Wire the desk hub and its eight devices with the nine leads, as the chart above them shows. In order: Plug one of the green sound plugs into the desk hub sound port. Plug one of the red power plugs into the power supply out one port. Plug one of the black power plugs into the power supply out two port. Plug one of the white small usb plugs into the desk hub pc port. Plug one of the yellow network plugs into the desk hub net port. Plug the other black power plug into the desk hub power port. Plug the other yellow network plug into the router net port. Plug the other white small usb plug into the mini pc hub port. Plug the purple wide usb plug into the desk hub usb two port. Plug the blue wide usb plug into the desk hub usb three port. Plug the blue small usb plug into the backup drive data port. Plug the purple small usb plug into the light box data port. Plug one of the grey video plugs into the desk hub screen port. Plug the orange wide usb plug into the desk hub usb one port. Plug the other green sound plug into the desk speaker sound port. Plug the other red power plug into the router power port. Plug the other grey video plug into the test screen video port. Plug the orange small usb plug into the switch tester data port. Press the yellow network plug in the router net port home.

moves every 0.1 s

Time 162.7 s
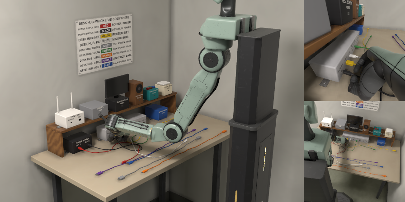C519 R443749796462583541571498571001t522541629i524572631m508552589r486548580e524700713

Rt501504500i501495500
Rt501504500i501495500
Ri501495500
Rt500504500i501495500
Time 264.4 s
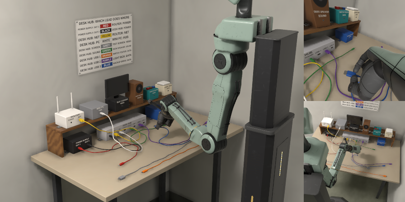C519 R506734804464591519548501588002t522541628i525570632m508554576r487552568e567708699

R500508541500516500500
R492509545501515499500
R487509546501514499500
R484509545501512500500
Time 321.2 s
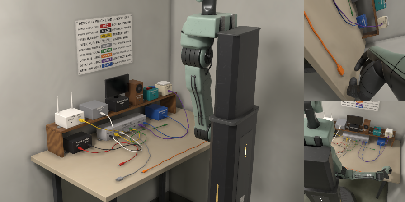C519 R608744840533582547424493565011t522535629i523578631m508552590r487548580e562706729

R499501499
R494506493500501500500
R489511487500503500500
R490515486500503500500
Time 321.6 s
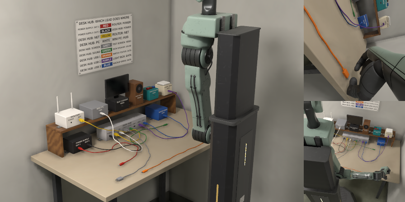C519 R605747836534582546426493567011t522535629i523578631m508552590r487548580e559708726

R493516490500502500500
R496515495
R498513498
R500507500
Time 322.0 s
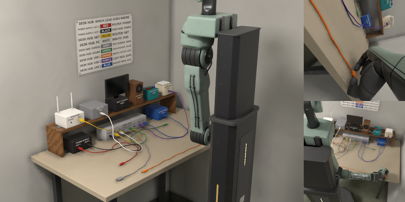C519 R604752834535582546427493568011t521535628i523578631m508552590r487548580e556708722

R500505499500500500500
hold
hold
Rt501501501i500496500
Rt501503501i500495500
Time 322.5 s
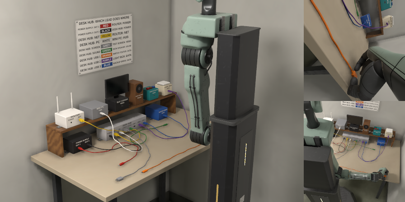C519 R604752834535581546427493568010t521536628i523578631m508552590r487548580e556708722

hold
Ri501495500
Rt502502501i501495500
hold
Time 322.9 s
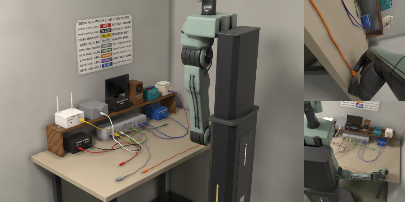C519 R604752834535581546427493568005t521538628i524574631m508552590r487548580e556708722

Rt501502500i500495500
Ri500495500
Rt501502500i500498500
Rt502505497i502493496m500500498r500500498
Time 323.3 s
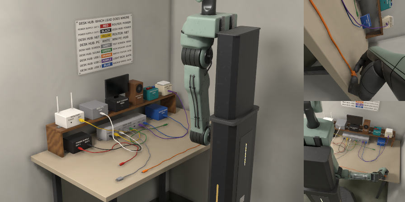C519 R604752834535581546427492568003t521540628i524572631m508552590r487548580e556708722

Rt503514493i503485492m500499496r500500496
Rt504520489i505479488
R500501499i504480488m500500496r500500496
R500494499t504521489i505478488m500500496r500500497
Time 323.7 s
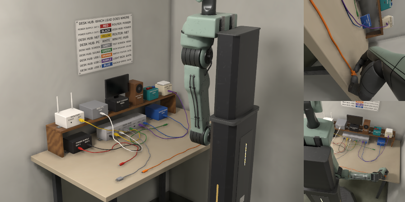C519 R604752834535582546427493568001t522541628i524571630m508552586r487548576e556709722

R500487500m500500496r500500497
R500484500t503519490i504482490m500500496r500501497
R500488500t502515492i503486492m500500496r500501497
R500494500t501510495i502490495m500500496r500501497
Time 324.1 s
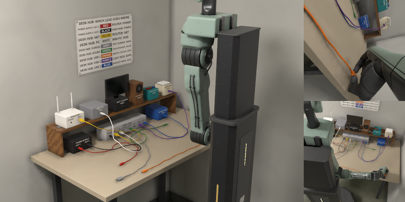C519 R604747834535582546427493568001t522540629i524570631m508552580r487549572e556708722

Rm500500496r500501497
Rm500501497r500501497
hold
R492499499500497500500m500502499r500501498
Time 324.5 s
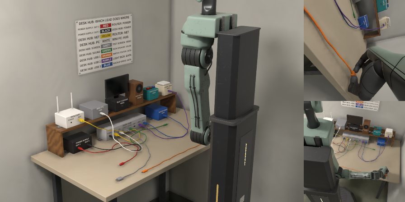C519 R604746834535582546427493568002t522540629i524570631m508553576r487550568e556708722

R479496498500492500500
R465494496500488500500
R455493494500484500500t501511494i502489494r500501500
R451492494499482501500
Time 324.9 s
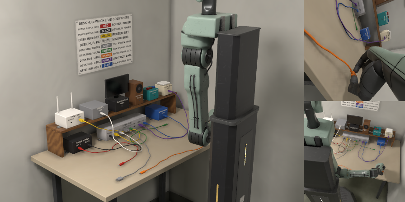C519 R589744832527582551416493554003t522540629i524570631m508554575r487551567e553709720

R450491494499482501500t502513493i503487493
R450492494499482501500t502516492i503485491
R450492494500481501500t503518490i503483489
R450491495500481501500t503520489i503481488
